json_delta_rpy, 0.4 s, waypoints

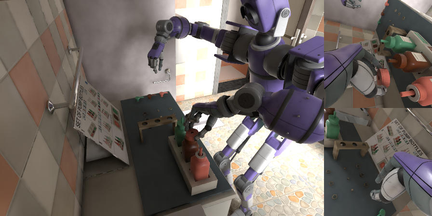R 394 -361 1066, 0 0 -100, 84 54 0, 10, tips 15 29 124, 15 65 125, 6 43 74, -10 40 65. L 472 130 1047, 59 1 -80, -2 100 0, 34, tips 15 -21 124, 25 -72 126, 6 -68 124, -10 -43 56. Base. Camera 744 548 1497, -30 -76 -57, -92 40 -5

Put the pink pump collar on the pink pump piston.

{"right": {"rotation": {"roll": -0.1, "pitch": 0.0, "yaw": 0.0}, "thumb": {"thumb_x": 0.0, "thumb_y": 0.1, "thumb_z": 0.0}, "index": {"index_x": -0.1, "index_y": -0.3, "index_z": -0.1}, "middle": {"middle_x": 0.4, "middle_y": 0.2, "middle_z": -0.4}, "ring": {"ring_x": 0.0, "ring_y": 0.2, "ring_z": 0.3}}, "left": {"position": {"x": -7.9, "y": 46.9, "z": -10.2}, "rotation": {"roll": -0.1, "pitch": 0.1, "yaw": -5.9}, "grip": 0.20, "thumb": {"thumb_x": 3.6, "thumb_y": -24.0, "thumb_z": -7.0}, "index": {"index_x": -2.9, "index_y": 18.0, "index_z": -5.0}, "middle": {"middle_x": 0.0, "middle_y": 8.5, "middle_z": -2.8}, "ring": {"ring_x": 0.0, "ring_y": 0.0, "ring_z": -0.1}}, "base": {"forward": -0.1, "left": -0.1, "turn_left": 0.0}}
